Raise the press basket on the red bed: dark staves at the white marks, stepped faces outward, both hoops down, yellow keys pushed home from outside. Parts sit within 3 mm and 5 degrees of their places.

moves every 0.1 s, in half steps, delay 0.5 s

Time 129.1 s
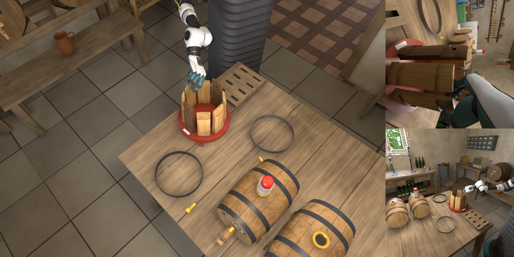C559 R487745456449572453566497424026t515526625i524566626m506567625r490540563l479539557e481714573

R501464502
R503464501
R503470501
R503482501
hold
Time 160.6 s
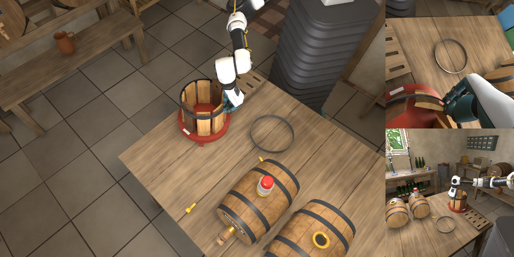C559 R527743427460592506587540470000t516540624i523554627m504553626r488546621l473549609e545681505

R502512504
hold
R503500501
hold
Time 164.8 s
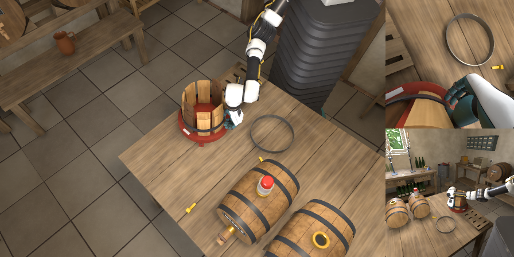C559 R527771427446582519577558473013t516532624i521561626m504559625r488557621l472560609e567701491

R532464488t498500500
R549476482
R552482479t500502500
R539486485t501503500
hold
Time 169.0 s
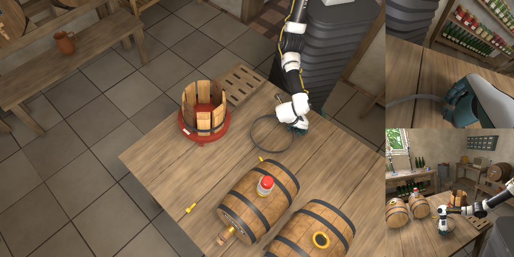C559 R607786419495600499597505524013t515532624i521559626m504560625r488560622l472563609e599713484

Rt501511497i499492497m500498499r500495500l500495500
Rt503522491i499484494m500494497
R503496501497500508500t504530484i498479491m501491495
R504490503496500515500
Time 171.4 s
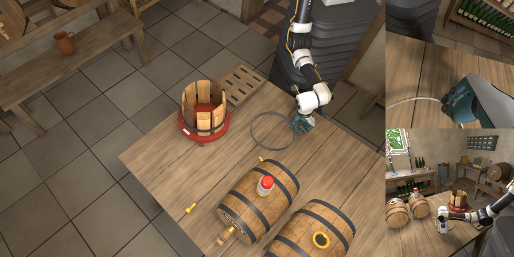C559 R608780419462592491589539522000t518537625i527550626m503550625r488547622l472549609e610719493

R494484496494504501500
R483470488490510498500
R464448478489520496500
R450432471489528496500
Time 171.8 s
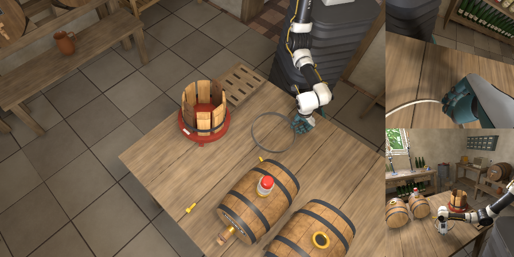C559 R608780419462592491589539522000t516538624i524551626m503551625r487548622l472549609e610719492

R439420468490532498500
R437418469494534501500
R441418471496532506500
R445422474500530509500
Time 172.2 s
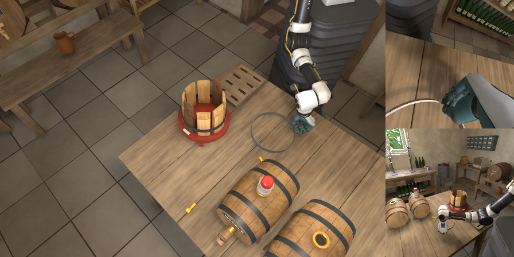C559 R606778418463592489590539519000t516538624i524551626m503551625r487548622l472549609e608719493

R457436481500524509500
R470454488500518509500
R485474496
hold
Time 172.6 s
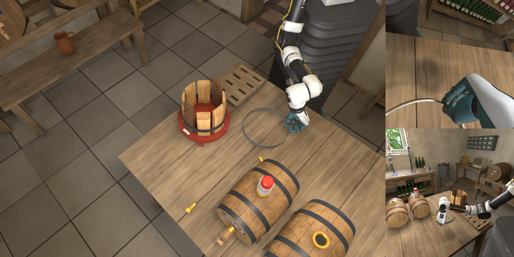C559 R595765412463593491593537498000t516538624i524551626m503551625r487548622l472549609e596716491

hold
hold
R501498502
R501510502e498512496
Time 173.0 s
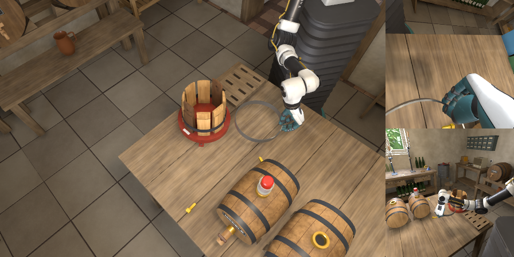C559 R586753408459591498590540482000t516538624i524551626m503551625r487548622l472549609e590712487

R502526504e498530496
R502546504502500504500e499546498
R502554504e499550498
R501548502e499548498
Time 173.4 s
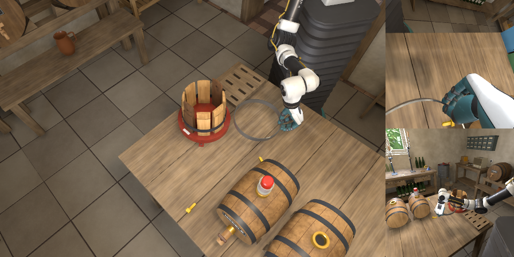C559 R585752408458591498589541481000t516538624i524551626m503551625r487548622l472549609e590712487

R503540501e495546498
R503536501e495546498
R502536504e495546498
R502536504e493544499
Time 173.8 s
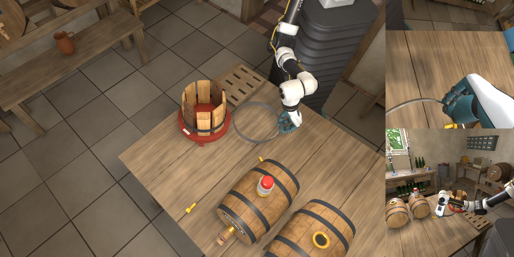C559 R585758408458591499589541481000t516538624i524551626m503551625r487548622l472549609e590716487

R501534502e493544499
R503528501e491544496
R503514501e491534496
hold
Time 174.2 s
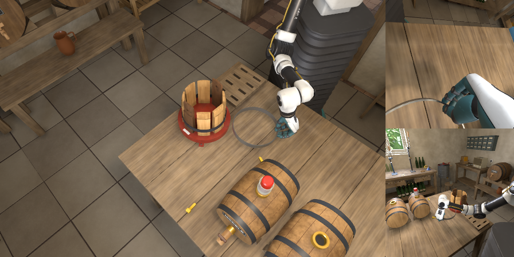C559 R585767408458591499589541481000t516538624i524551626m503551625r487548622l472549609e590726487

hold
hold
hold
hold
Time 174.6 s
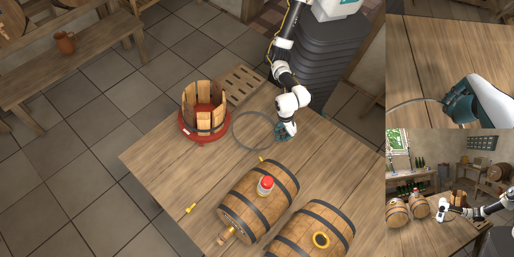C559 R585776408457590499589542481000t516538624i524551626m503551625r487548622l472549609e589735487

R495478494500504500500
R488454484498508501500
R479424470496514500500
R478408464496516500500t504532483
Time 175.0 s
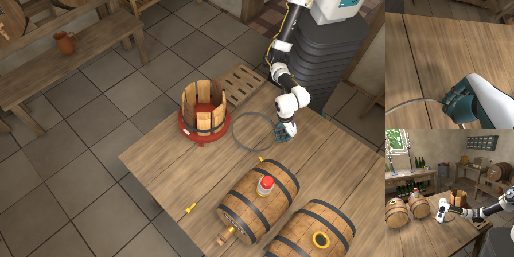C559 R585777408457590499589541481000t516538624i524551626m503551625r487548622l472549609e589737486

R476394456494518501500
R475392454495518503500t503532483
R473390455493520504500t502532483i497490496
R465388461493524504500t501532483
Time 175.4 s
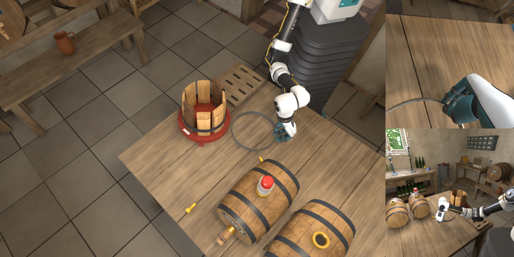C559 R584773406458591499589541478000t516538624i524551626m503551625r487547622l472549609e587736485

R451396473494528501500
R432406485496532500500
R410424503499536498500t503531484
R400442519501538497500t502531484i497490496
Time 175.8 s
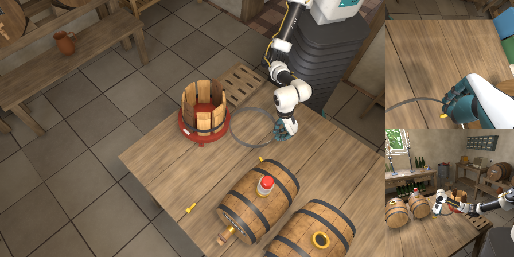C559 R579755398459591501586539467000t517538624i524551626m503551625r487547622l473549609e584728476

R392460534504540498500t501531484
R391468541505540497500
R391472545505538497500t499530484
R393472549505536497500t498530484i498487496
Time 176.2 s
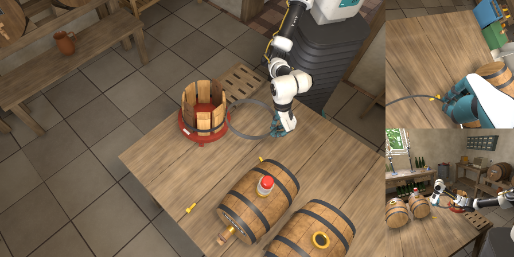C559 R569735391460592504578537450000t517539624i524553627m503551625r487546622l472549609e580717468

R396472552506536499500
R395472554506536499500
R400474554504536498500
R403482553502534499500
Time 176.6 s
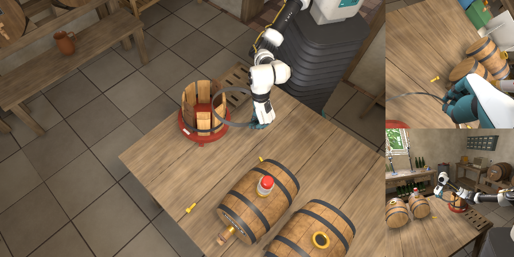C559 R548727396465593515564535431000t517540624i524555627m503551625r487546622l473549609e566708472

R427502543501526502500
R456524529501516502500
R483536515501508502500
R497534508
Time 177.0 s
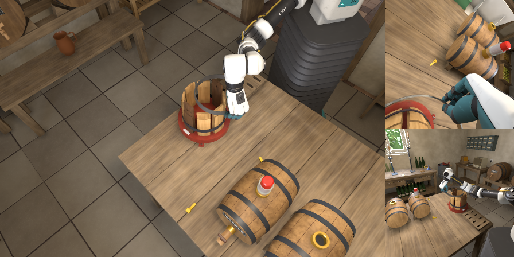C559 R530723405472593525548536420000t517540624i525554627m503551625r487546622l473549609e554700479

R504520504
hold
hold
hold
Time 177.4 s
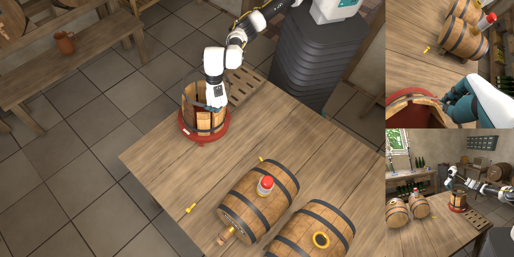C559 R512723414479593530531536412000t516539624i525553627m503552625r487547622l472549609e546694487

hold
hold
R505496506
hold
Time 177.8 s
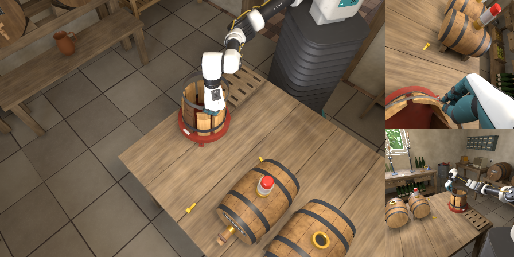C559 R511729414480593530529535411000t516539624i525553627m503552625r487547622l473549609e545695489

hold
hold
R503494505504496498500
R503494505504492496500
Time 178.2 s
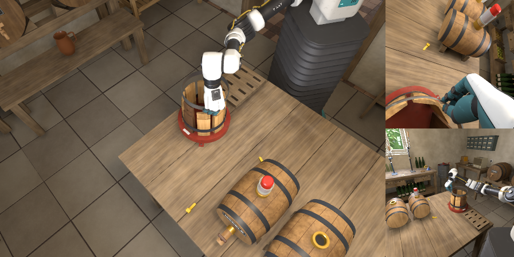C559 R511729414479593530529535411000t516539624i525553627m503552625r487547622l472549609e545695489

R504496504504490496500
R504498504505490497500
R503498505505492497500
R503498505505492497500
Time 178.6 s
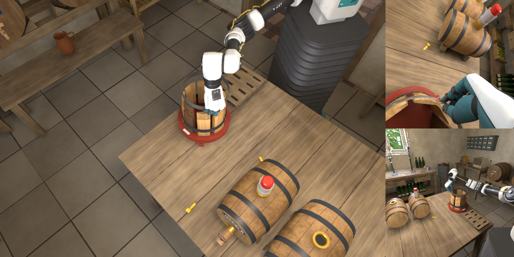C559 R511729414479593530529535411000t516539624i525553627m503552625r487547622l472549609e545695490

R504500504504494498500
R505506506t502530485i498493498
R504512507
R504516507
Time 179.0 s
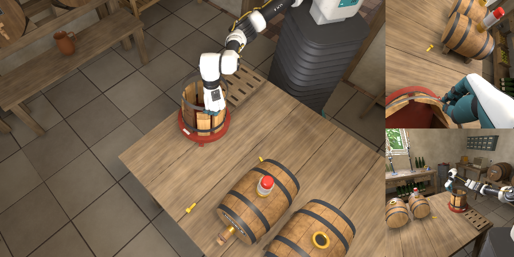C559 R511729414480593531535536414000t516539624i525553627m503552625r487547622l472549609e547695486

R503516505t500530484i498492497
R504516504t499530484
R504510504
hold
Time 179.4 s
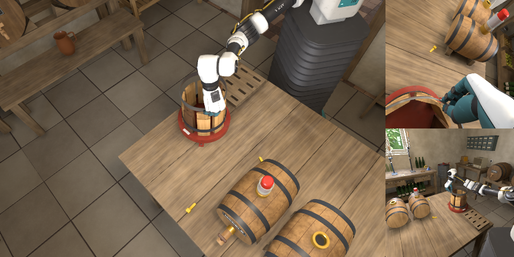C559 R511730414481593532540537416000t516539624i525553626m503552625r487547622l472549609e549696484

hold
hold
R502498504496502502500
R504506503495504503500
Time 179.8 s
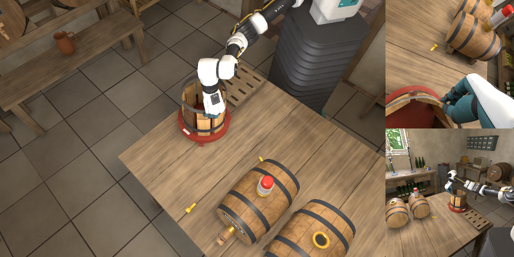C559 R511734414481593532540537416000t517539624i525553626m503552625r487547622l472549609e549697485

R504512503496504502500
R504516500
R506520499
R505522502
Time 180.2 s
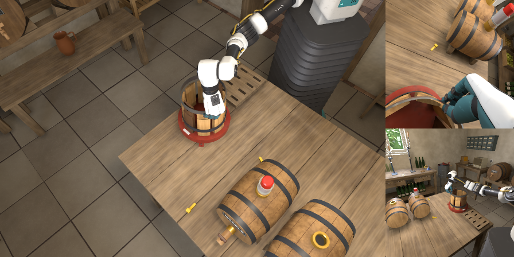C559 R511735414481593532540537416000t516539624i525552626m503552625r487547622l472549609e549697485

R504512504
R503502505
hold
hold
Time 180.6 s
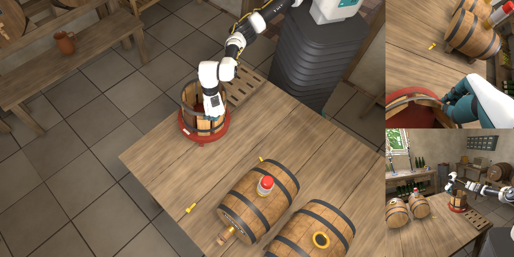C559 R511739414482594529538534414000t516539624i525552626m503551625r487547622l472549609e547698488

R503502505504500503500
R502512508
R502516508505502502500
R502514508505502502500
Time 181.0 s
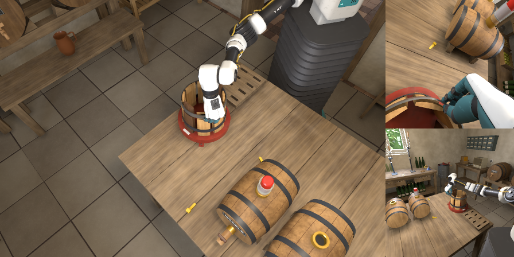C559 R511742413481594529538534414000t516539624i525552626m503552625r487547622l472549609e548699488

R503506505
hold
hold
hold
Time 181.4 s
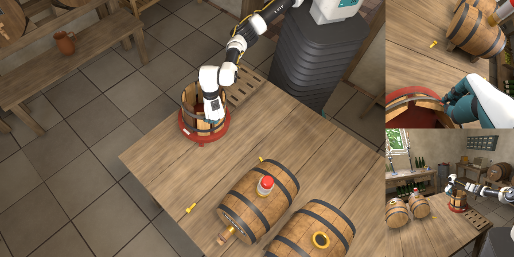C559 R511743414481593530537535414000t516539624i525552626m503551625r487547622l472549609e549700487

R503498505500500500500t501516494i498495499m501495498
Rt500499500i500501500m500499500r500499500
R504498507501500502500t500498500i500502501m500502500r500502500l500502500
Rt500496500i501504501m500505500r500503499l499504500
Rt500495500i501511501m500508500r500510500l499510500
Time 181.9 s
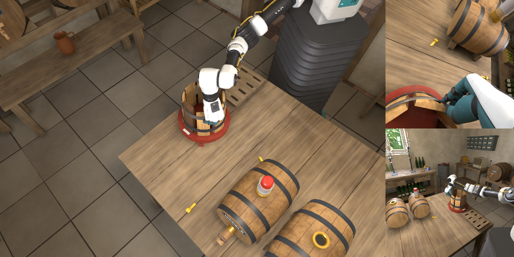C559 R511746414481593532536537414000t516539624i525552626m503552625r487547622l472549609e550701486

Rt499494500i498510500r500508500
Rt499494500i497504499r500508500l500506500
Ri497497498r500505500l501504500
R504494503i498496499m501500500
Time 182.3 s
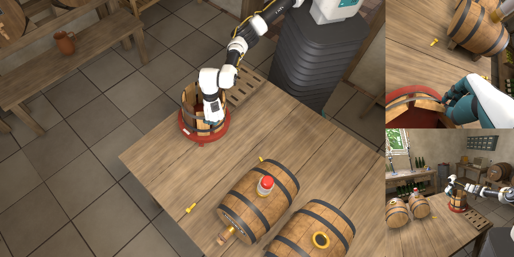C559 R511746414481593532536537414003t516536624i525555627m503553625r487548622l473550609e549701487

hold
R504484503t500499501
R504466503t500501501m500499500
R502448504t500502500i499499499
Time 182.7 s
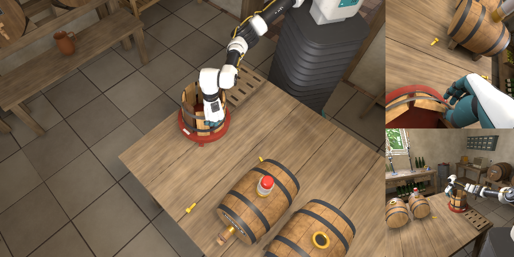C559 R511746414480593532536537415015t515531624i523563627m503560625r487557621l472559609e549701487

R502442504t500503500
R502452504
R504472503t500504500
hold
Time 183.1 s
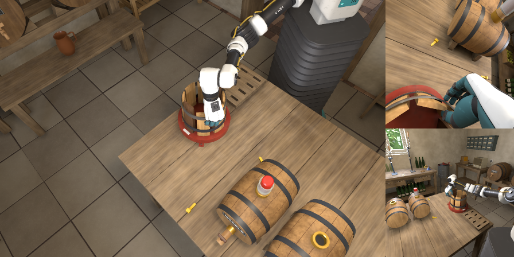C559 R511745414480593532536537415016t515529625i522560626m504560625r487560622l473561609e549701487

hold
hold
hold
hold
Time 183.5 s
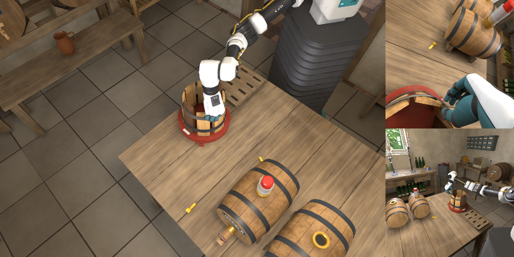C559 R511736414480593532536537414012t515532625i521559625m504559625r487560622l473562609e548698486

hold
R503496501
hold
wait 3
Rt500495501i500507502m500497497r501499499
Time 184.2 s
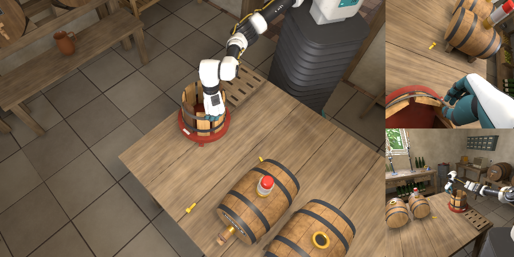C559 R511736414480593532536537414009t515534625i521559625m504559625r487560622l473562609e548698486

Rt500481503i499523504m501487485r501490492l502495498
Rt499466501i496537501m502483466r503478473l506482487
Rt500462497i495536496m501489458r503481456l508476467
Rt501472496i496523495m501499468r501493461l504485461
Rt501485497r500501477l500497468
Rm500501495r500503490
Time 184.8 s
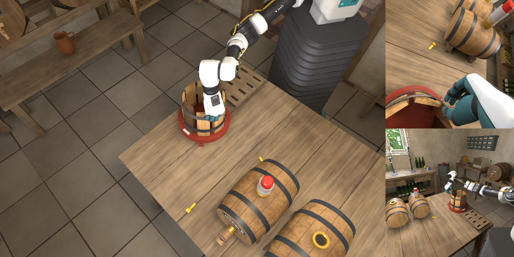C559 R511736414480593532536537414011t515534625i521560626m504558625r487559621l473562609e549698485

Rl500502495
R504496503t500505501i500494501m500500499r500501497l500500498
R513496494498508501500t500511501i500489501
R525498483497516499500t500515501i500487501
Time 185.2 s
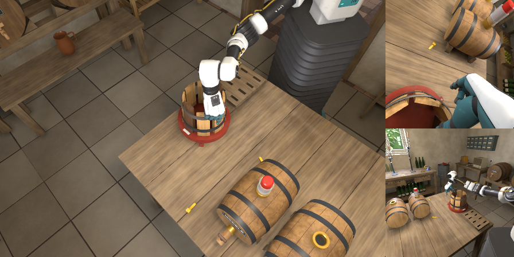C559 R511736414480593532536537414063t515494624i516600626m506542579r491537577l480537577e549698485

R537502471496524500500t499513500i499487500
R544506462496532500500t499512500i499487500
R547512459494536501500t500513500i500488500
R548518458494538501500t500513500i500488500
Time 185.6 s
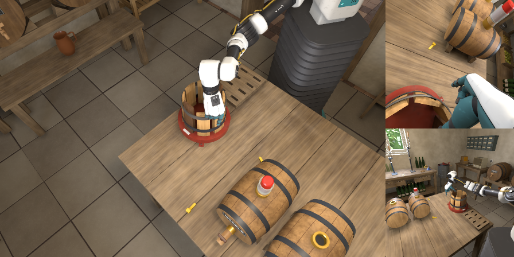C559 R511736414480593532536537415071t515488623i515605624m506543575r490540567l479539561e549698485

R547522463494538501500t500511500i500488500
R546524466494538501500t500509500i500495500
R543526470492538502500t500501500i500495500
R545530469491540500500t500503500
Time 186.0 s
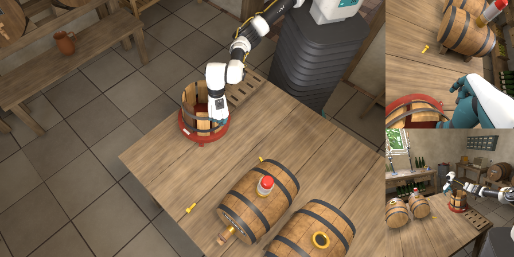C559 R517737409485593532523535409043t515507624i515585625m506543574r490540566l479539560e552701483

R544532471491538500500t500503499i500495499l500500499
R543532474491538500500t501513497i501487497m500500498r500500498l501501498
R543534479489538501500t500503499i500496499m500501500r499500500l500500499
R542536481489538501500t501508499i501493499m500500498r500500498l500500498
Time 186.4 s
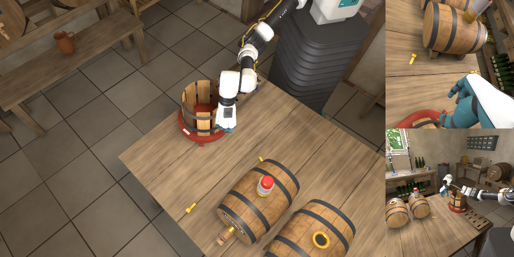C559 R526741400493595531499531405022t515521625i515572625m506543574r490540566l479539560e558707480

R543540483489538501500t499495502i499507502m500500502r500500501l500500501
R541542484487538500500
R543544488487538500500
R542544490487536500500t500497500
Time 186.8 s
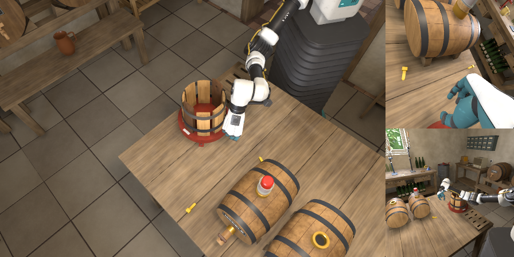C559 R534748394501596527474526407013t515526623i515566624m506543573r490540566l479539559e564714478

R542540490487536500500
R541538488487536500500
R540532487487538500500
R543528483485536501500
